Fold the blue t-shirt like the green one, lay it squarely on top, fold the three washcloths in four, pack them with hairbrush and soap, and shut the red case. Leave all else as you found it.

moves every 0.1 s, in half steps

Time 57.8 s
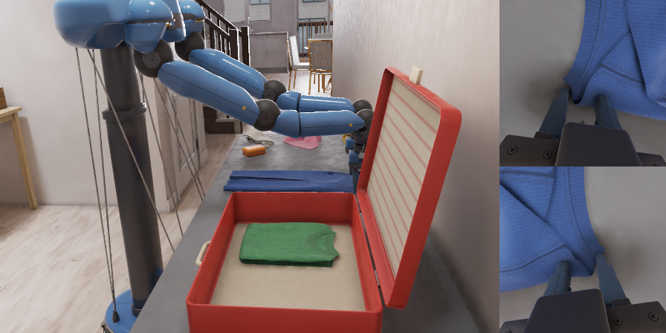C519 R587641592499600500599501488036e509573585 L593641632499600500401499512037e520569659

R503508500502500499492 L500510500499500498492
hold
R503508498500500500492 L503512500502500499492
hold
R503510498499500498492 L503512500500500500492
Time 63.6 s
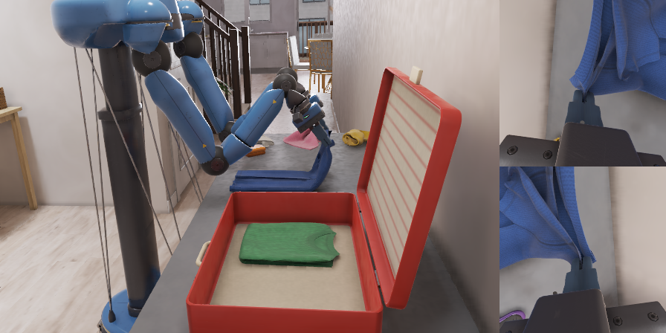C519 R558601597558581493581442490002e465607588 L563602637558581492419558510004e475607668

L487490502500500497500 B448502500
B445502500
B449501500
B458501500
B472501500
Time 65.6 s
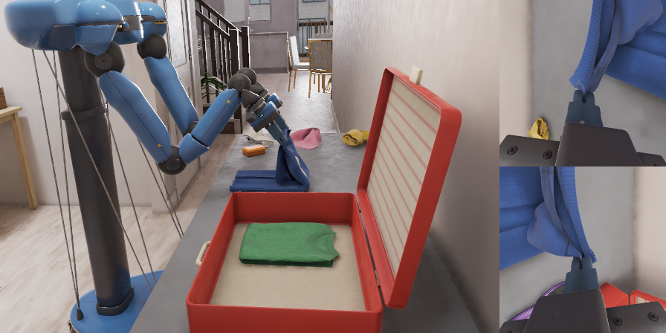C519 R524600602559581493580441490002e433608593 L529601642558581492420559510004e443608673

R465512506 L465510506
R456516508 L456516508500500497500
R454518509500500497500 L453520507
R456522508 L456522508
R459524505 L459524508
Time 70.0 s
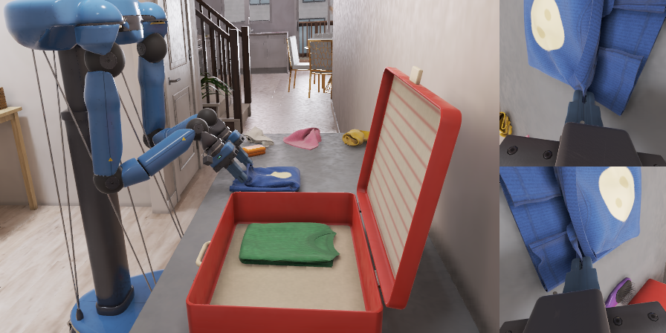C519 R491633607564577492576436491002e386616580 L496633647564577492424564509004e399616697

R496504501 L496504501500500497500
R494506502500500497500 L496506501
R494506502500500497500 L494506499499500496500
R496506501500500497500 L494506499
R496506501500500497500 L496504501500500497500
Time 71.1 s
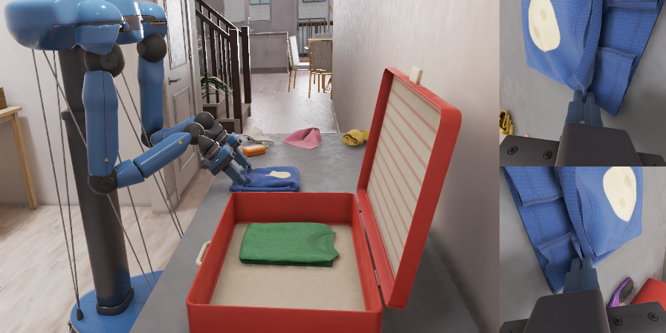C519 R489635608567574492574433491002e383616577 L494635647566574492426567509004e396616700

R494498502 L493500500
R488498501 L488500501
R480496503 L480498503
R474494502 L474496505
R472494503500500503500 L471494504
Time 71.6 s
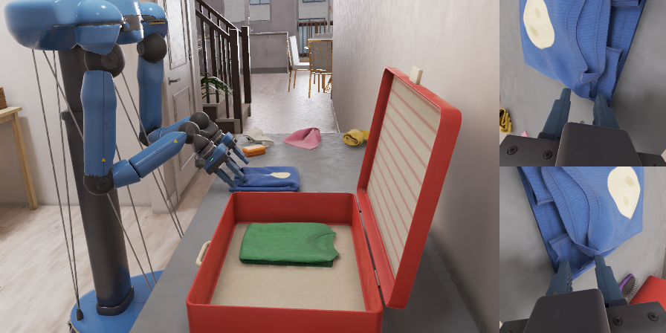C519 R484634608566574492574433491033e380615575 L489635648566574492426567509034e393615703

R472494503 L472492503
R472490503500500503500 L474490502500498503500
R472486503501500504500 L474486502501498504500
R480484503501500504500 L478484504501500504500
R485482503501500504500 L484482502499500506500
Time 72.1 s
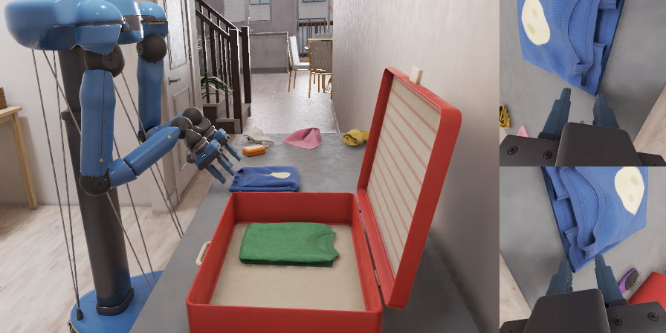C519 R478631609564577492576436491033e378615573 L482631649564576493424565509034e392614706

R490478503502500506500 L488480501500500507500
R491476502500500507500 L493476500502500506500
R494474499500500507500 L496474501502500506500
R496472501502500506500 L496472501500500507500
R497476500501500504500 L496476501
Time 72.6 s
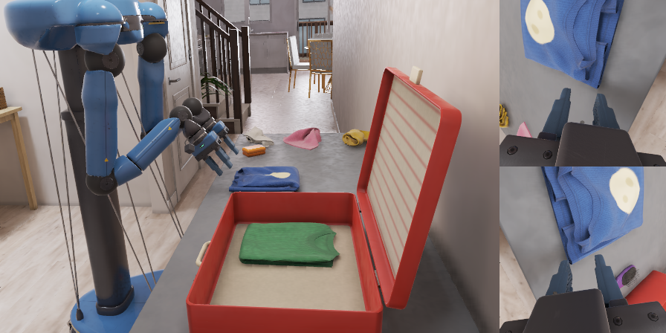C519 R475624609559580493580441490033e382616575 L480624649559580493420560509034e395615703

R500482500500500503500 L497482500500500503500
R500490500 L500490500
hold
hold
hold
R519500499500500503524
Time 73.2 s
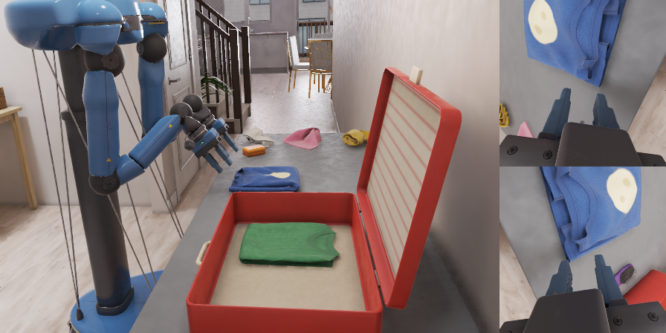C519 R475622609558581493580441490033e384616577 L480622649559581493420559509034e396616701

R542500499500500507500
R564502503502500509500
R578502505503500510500
R584502506501500512500
R584502510501500512500
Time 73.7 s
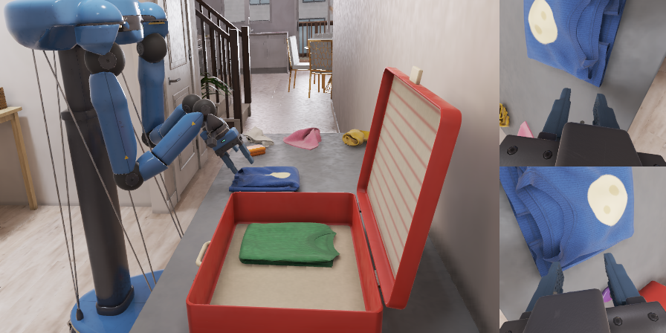C519 R493623610551586494585449490057e402617587 L480622649559581493420559509034e396616701

R582504514502500516500
R582504517503500520500
R583506521503500525500
R580508528503500528500
R574510530503500528500
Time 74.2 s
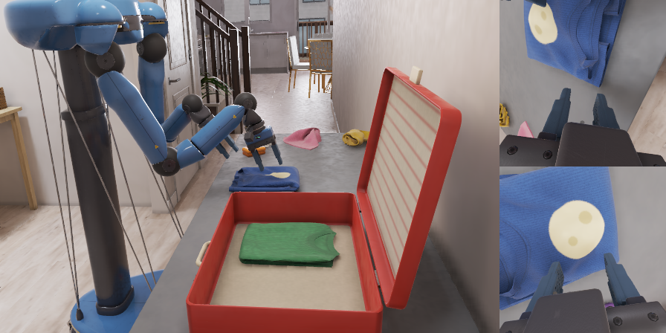C519 R517625616531595496594469489057e432608596 L480622649559581493420559509034e396616701

R569510529504500529500
R558512522504500529500
R546514516504500529500
R533514511503500525500
R519510506503500518500
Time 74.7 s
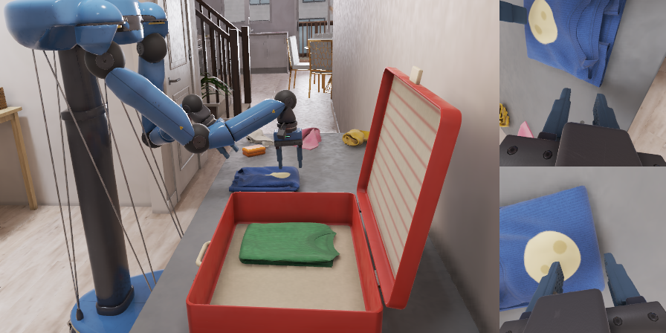C519 R532629621504600499599496488057e455592601 L480622649559581493420559509034e396616701

R508506501502500509500
hold
hold
hold
hold
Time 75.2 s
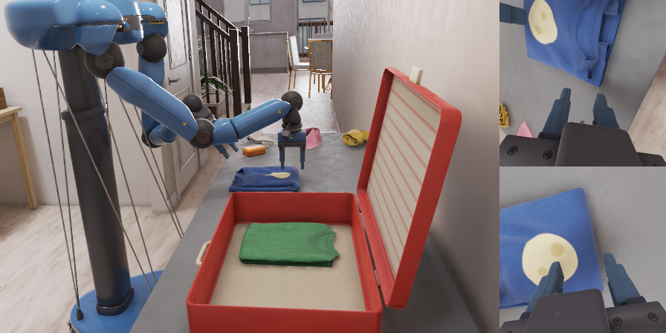C519 R533629621500600500599500488057e458589601 L480622649559581493420559509034e396616701

R501506502
R501512502
R500516500
R500522500
R501524502
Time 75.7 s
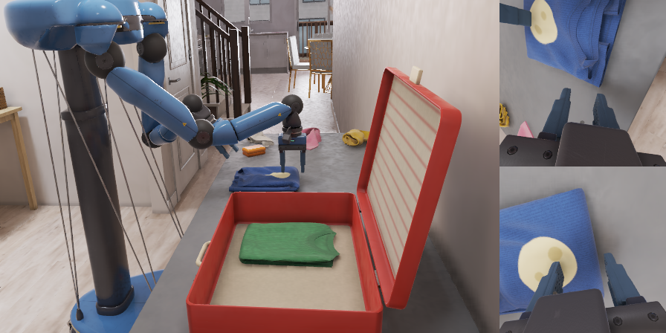C519 R533633622500600500599500488057e457589601 L480622649559581493420559509034e396616701

R501524502
R500518500
R500514500
hold
hold
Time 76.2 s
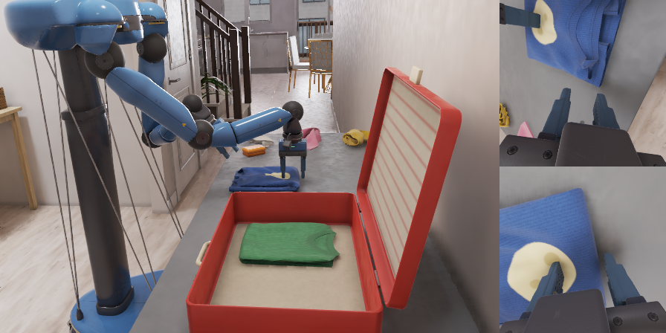C519 R533638622500600500599500488057e457590601 L480622649559581493420559509034e396616701

hold
hold
R500502500
R500504500
R500504500
R500504500
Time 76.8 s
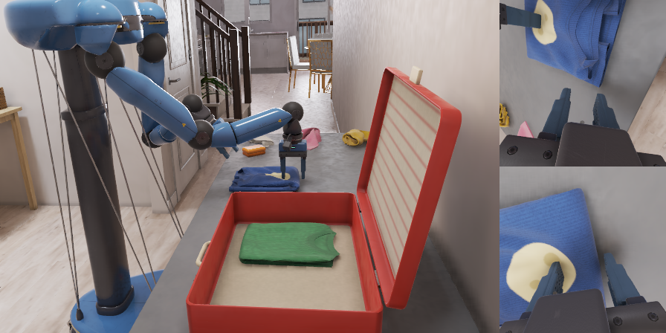C519 R533638622500600500599500488057e457590601 L480622649559581493420559509034e396616701

R500504500
R500504500
R500504500
R500504500
R500504500
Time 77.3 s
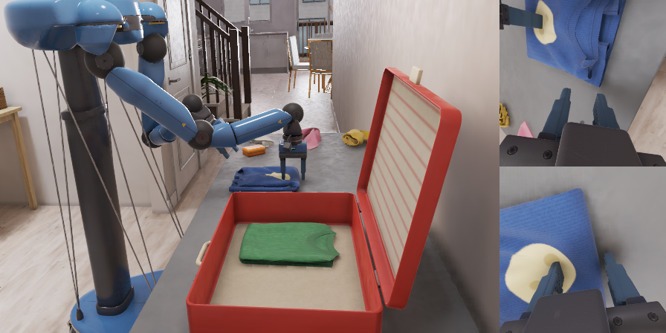C519 R533639622500600500599500488058e457590601 L480622649559581493420559509034e396616701

R500504500
R500504500
hold
hold
L500500500
R500502500500500500492
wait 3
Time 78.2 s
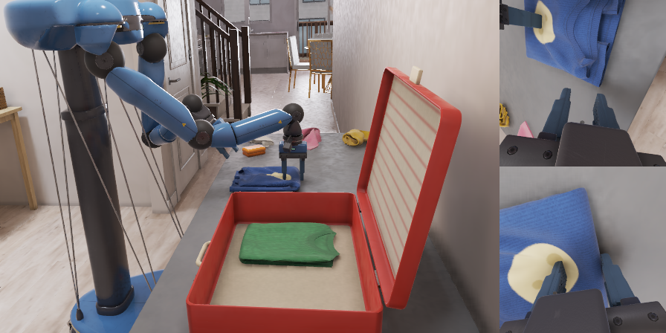C519 R533640622499600500599501488050e457590601 L480622649559581493420559509034e396616701

R500502500500500497492
R500504500
R500506500500500500492
R502506499
R502506499499500498492
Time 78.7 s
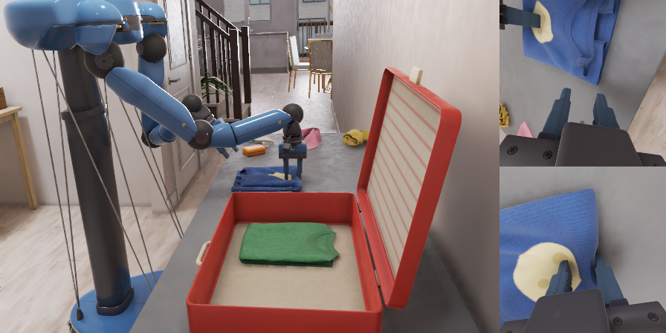C519 R533640622500600500599500488028e457590601 L480622649559581493420559509034e396616701

hold
R502508499500500500492
hold
R502506499500500500492
hold
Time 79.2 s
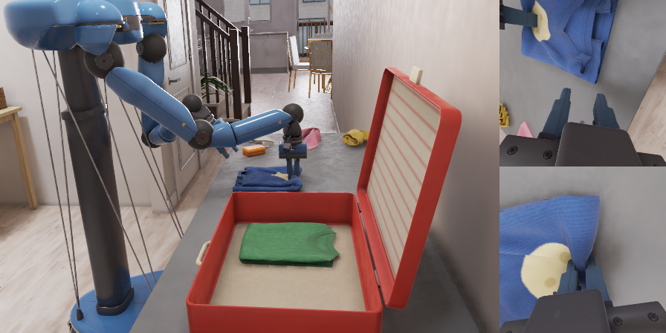C519 R533640622500600500599500488013e457590601 L480622649559581493420559509034e396616701

R500508500500500500494
hold
R497508500500500500496
hold
hold
R499510498500500500500
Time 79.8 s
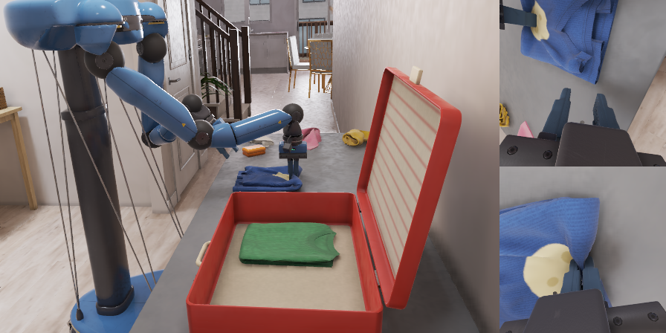C519 R533640622500600500599500488007e457590601 L480622649559581493420559509034e396616701

R499510498500500500497
R497508500
hold
hold
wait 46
R497496500
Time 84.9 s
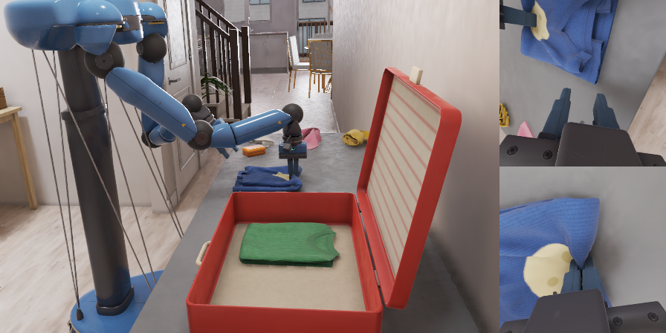C519 R533640622500600500599500488006e457590601 L480622649559581493420559509034e396616701

R497484500498500501500
R500476500
R501470502
R500470500
R500472500
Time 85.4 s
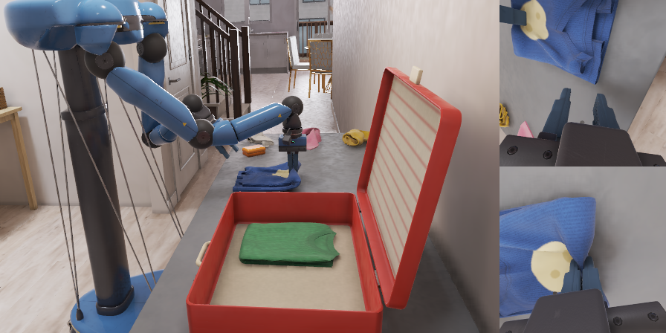C519 R533633622500600500599500488006e458589601 L480622649559581493420559509034e396616701

R500482500
hold
hold
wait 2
R500498500
R500492500e500492500 L500494500e500494500
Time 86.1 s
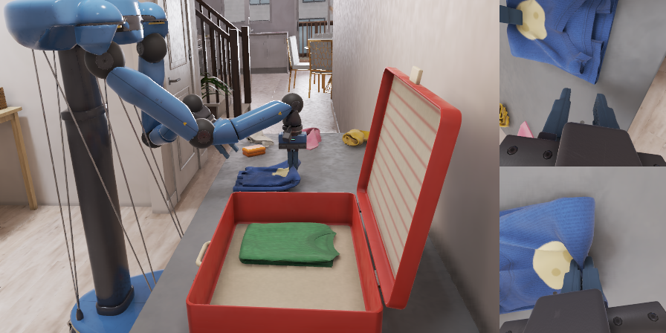C519 R533631622500600500599500488006e458589601 L480622649559581493420559509034e396616701

R500484500e500484500 L500484500e500484500
R500474500e500474500 L500474500e500474500
R499466498e500466500 L500466500e500466500
R499458498e500460500 L500458500e502460499
R498452501e501456502 L497452500e505460496
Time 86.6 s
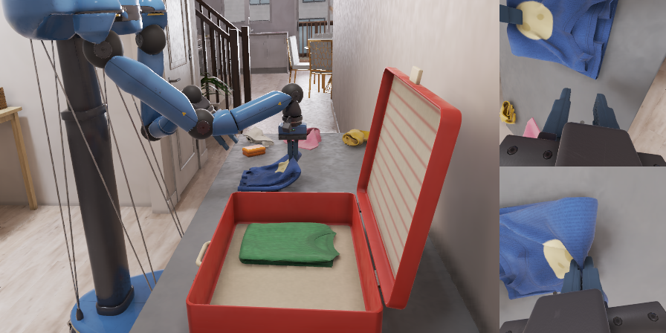C519 R533622622500600500599500488006e458581601 L480613649559581493420559509034e397608701

R498450501e503456500 L497450500e505460496
R500454500e501458502 L500456500e502460499
R500460500e500458500 L500462500e500460500
R500462500e500460500 L500462500e500460500
R500460500e500460500 L500460500e502460499
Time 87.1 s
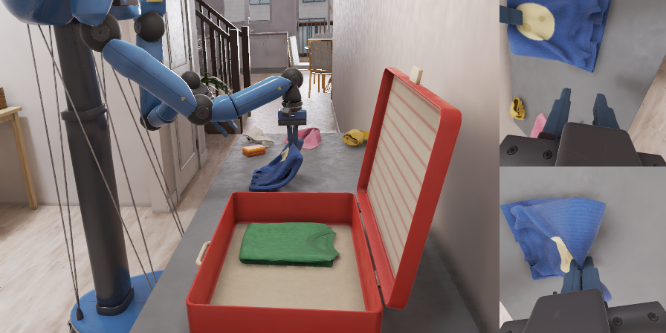C519 R533610622500600500599500488006e458570601 L480601649559581493420559509034e397597700

R499460498e500460500 L500460500e500460500
R499458498e500458500 L498460501e500460500
R500458500e501458502 L498458501e500460500
R500460500e501458502 L500460500e500460500
R498460501e500458500 L500460500e500460500
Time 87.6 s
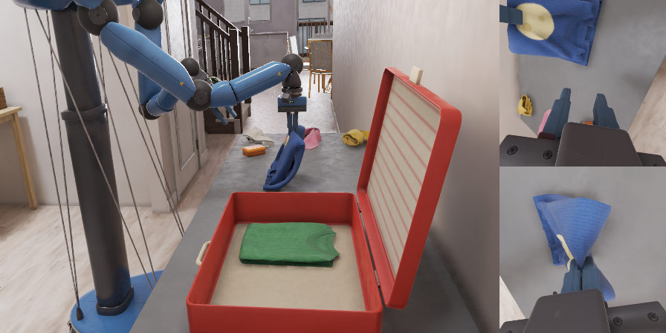C519 R533598622500600500599500488006e458558601 L480589649559581493420559509034e397586700

R498460501e500460500 L500462500e498460501
R500460500e501458502 L500460500e500460500
R500458500e500458500 L498460501e500460500
R500458500e500458500 L500460500e500460500
R500460500e500460500 L499460498e500460500
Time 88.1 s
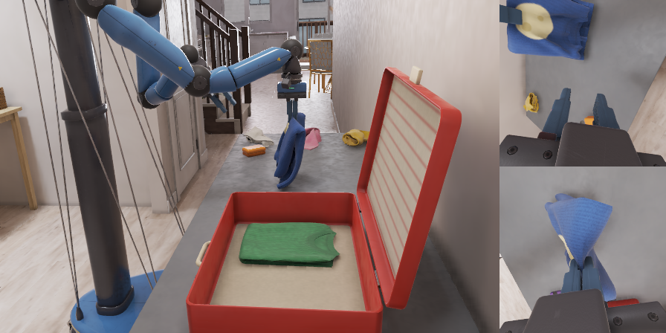C519 R533587622500600500599500488006e458547601 L480578649559581493420559509034e397574700

R500460500e500460500 L499460498e500460500
R499460498e500460500 L500460500e500460500
R497460500e500460500 L500460500e500460500
R498460501e500460500 L498460501e500460500
R500460500e501458502 L498462501e498460501
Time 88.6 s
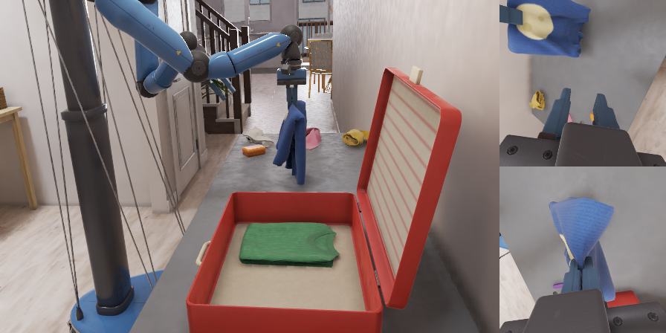C519 R533576622500600500599500488006e458536601 L480567649559581493420559509034e397563700

R500466500e500460500 L500468500e497460502
R500476500e500466500 L500476500e495464504
R498486501e500480500 L500484500e497478502
hold
R500498500
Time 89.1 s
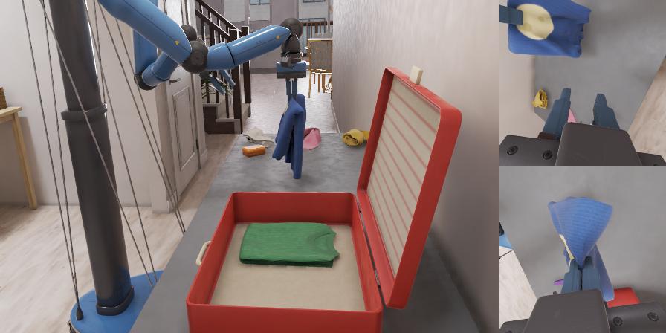C519 R533572622500600500599500488006e458529601 L480563649559581493420559509034e396556701

hold
hold
hold
hold
hold
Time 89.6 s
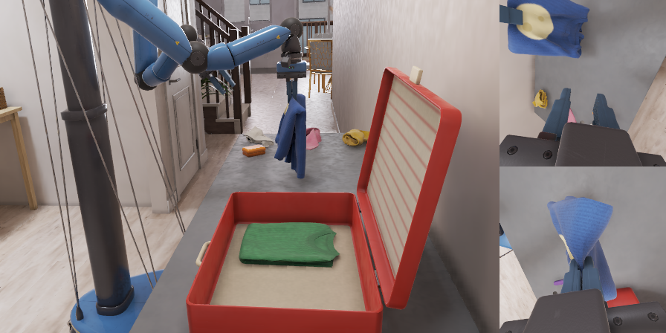C519 R533572622500600500599500488006e458529601 L480562649559581493420559509034e396556701

hold
hold
hold
hold
hold
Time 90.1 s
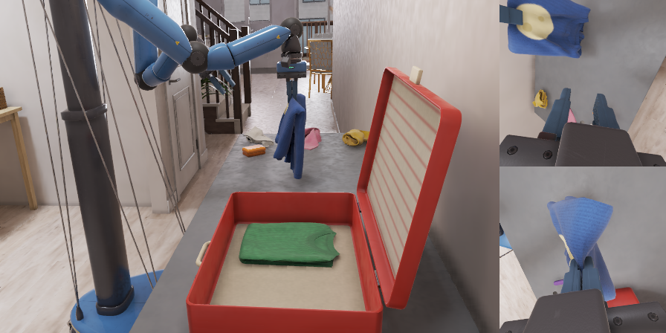C519 R533571622500600500599500488006e458529601 L480562649559581493420559509034e396556701

hold
hold
hold
hold
hold
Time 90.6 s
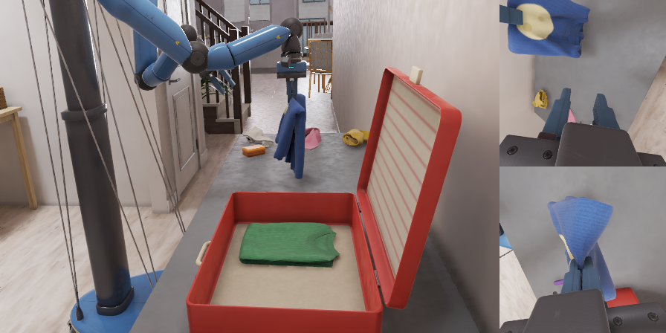C519 R533571622500600500599500488006e458529601 L480562649559581493420559509034e396556701

hold
hold
hold
hold
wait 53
R500498500500502500500
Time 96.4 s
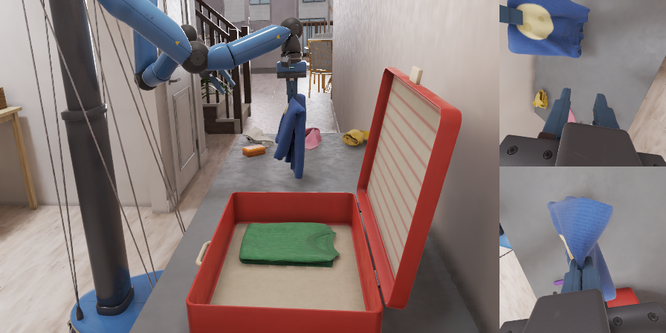C519 R533571622500600500599500488006e458529601 L480562649559581493420559509034e396556701

R500498500500510500500
R499498498500520500500
R499500498500530500500
R500500500500542500500
R498498501500550500500
